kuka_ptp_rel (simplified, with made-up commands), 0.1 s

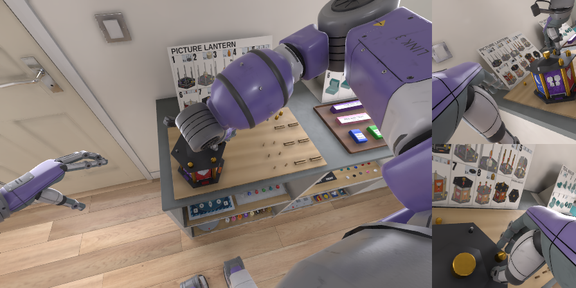R joints 105 31 -119 125 -127 101 -28, 389 -147 970, 5 -2 -100, 61 -79 5, 30, tips 15 22 124, 23 67 126, 6 67 125, -10 40 66. L joints 4 32 16 119 85 -72 -35, 366 207 993, 11 -45 -88, -67 62 -40, 96, tips 15 12 123, 21 -106 124, 4 -106 125, -13 -107 122. Torso joints 515. Base. Head -21 55. Camera 100 -25 1400, 54 -20 -82, -35 -94 0

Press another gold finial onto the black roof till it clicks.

R: PTP_REL {A1 1.33, A2 0.83, A3 0.82, A4 0.90, A5 1.24, A6 0.50, A7 -0.81}
R: GRIP(29.7)
R: SET_thumb({thumb_x -0.1, thumb_y 2.2, thumb_z -0.1})
